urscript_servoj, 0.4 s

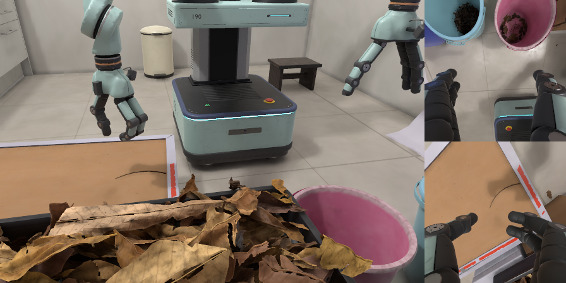R joints 26 58 -4 90 -40 30 -53, 565 -457 351, 0 1 -100, 70 71 0, 59, tips 0 -48 175, 15 33 161, -15 33 161. L joints -11 60 -18 78 -19 50 83, 693 202 485, 0 0 -100, 0 -100 0, 152, tips 0 92 177, 15 -91 178, -15 -91 178. Torso joints 211. Camera 1336 -380 716, -86 20 -46, 22 98 1
servoj([0.4604, 1.0063, -0.0756, 1.5769, -0.6974, 0.5315, -0.9321]) # right
rq_move(157) # right
set_thumb([0.000, -0.048, 0.175]) # right
set_index([0.015, 0.033, 0.161]) # right
set_middle([-0.015, 0.033, 0.161]) # right
servoj([-0.1935, 1.0536, -0.3225, 1.3674, -0.3328, 0.8778, 1.4420]) # left
rq_move(0) # left
set_thumb([0.000, 0.092, 0.177]) # left
set_index([0.015, -0.091, 0.178]) # left
set_middle([-0.015, -0.091, 0.178]) # left
set_torso([0.211])

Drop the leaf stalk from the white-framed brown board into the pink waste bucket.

servoj([0.4699, 1.1196, -0.1268, 1.5138, -0.6298, 0.4441, -0.7597]) # right
rq_move(199) # right
set_thumb([0.000, -0.031, 0.159]) # right
set_index([0.015, 0.023, 0.161]) # right
set_middle([-0.015, 0.023, 0.161]) # right
servoj([-0.1581, 1.0221, -0.3272, 1.4114, -0.3309, 0.8497, 1.4124]) # left
